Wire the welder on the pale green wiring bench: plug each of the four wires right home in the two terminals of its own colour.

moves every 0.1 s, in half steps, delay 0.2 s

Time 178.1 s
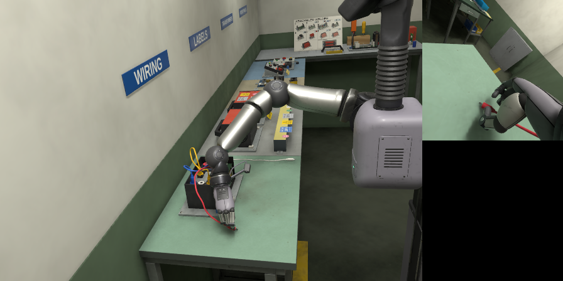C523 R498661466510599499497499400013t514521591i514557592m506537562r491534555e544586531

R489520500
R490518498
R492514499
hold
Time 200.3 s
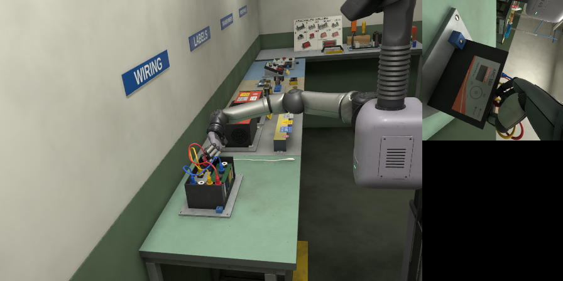C523 R478643534431557454548488413000t511531589i515549593m506538552r491536547e565605560

hold
R498526510
R498528510
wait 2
R498518506t508521484
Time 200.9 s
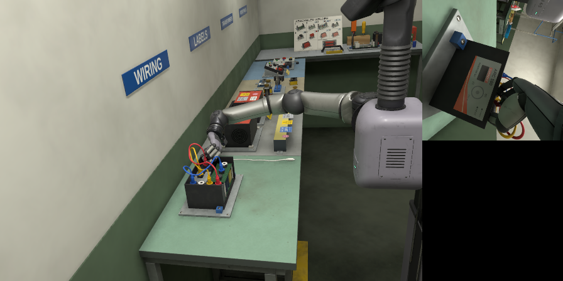C523 R478643534432557454548488413000t510532589i515550593m506538552r491536547e564605560

R499508502
R501500498t508522484i507472477
R501494496
R501492496
R501490496
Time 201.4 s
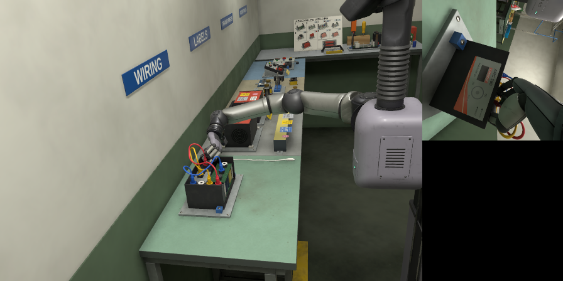C523 R478643534432558455548488413000t510532589i515550593m506538552r491536547e565604561

Rt508523482
Rt507522484i506474479
Rt507524482i507473477
hold
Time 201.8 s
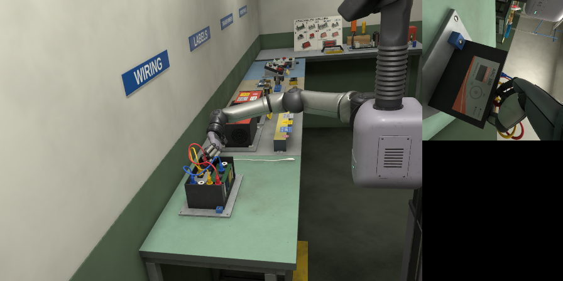C523 R478643534432558455548488413000t511531590i515549593m506538552r491536547e566604561

hold
R503498497
hold
hold
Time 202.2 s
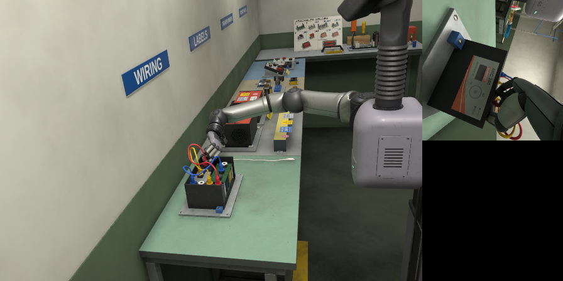C523 R478643534432558455548488413000t512531590i515548593m506538552r491536547e566604561

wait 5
R503496499t505519488i505479485
Rt501506497i501493497
Rt500499500i500501500
R500496500t500498500i500503500
Rt500497499i499504499
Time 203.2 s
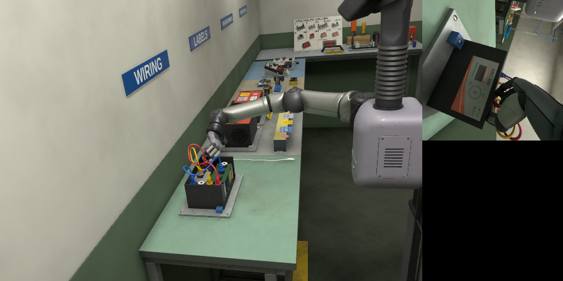C523 R478642534432558455548488413001t512530591i515549593m506538552r491536547e566604561

R501494498t500496499i499504499m500500501
R509488504t501492500i499508498m500499504r500499504
R520476510t502494501i500506499m500500506r500498505
R535458520i500503499m500500505r500498506
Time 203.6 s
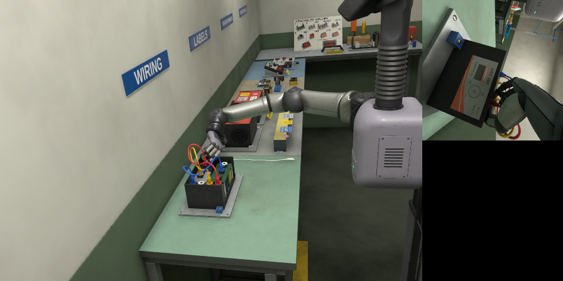C523 R478642534432558455548488413008t512525590i514554592m506538553r491536547e566603561

R547438527501502498500m499500505r500499505
R566416535509506488500t501500500m499499504
R581402540518510475500m500499504r500500502
R587402541528516462500
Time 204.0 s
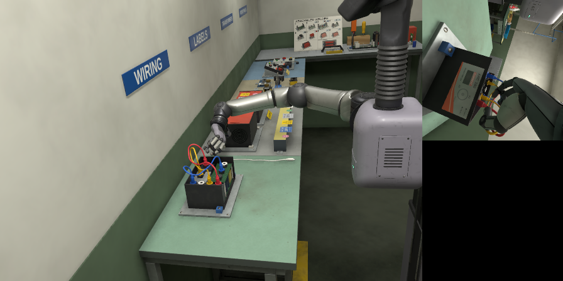C523 R485633539432559456546488412013t514521591i514558591m505537560r491534554e574599566

R589416537534520453500m500500501r500500501
R589442535534524447500
R594470535531526443500
R601504538526528439500
